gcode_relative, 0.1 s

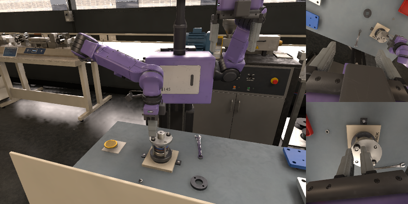R 436 -111 149, 0 0 -100, -100 7 0, 19. L 490 121 465, 0 0 -100, 0 -100 0, 94. Base. Camera 1064 -57 557, -91 -7 -41, -7 100 -2

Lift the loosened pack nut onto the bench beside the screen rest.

T1 G91 G1 X0.1 Y0.1 Z0.6 A0.0 B0.0 C-12.5 S19.1
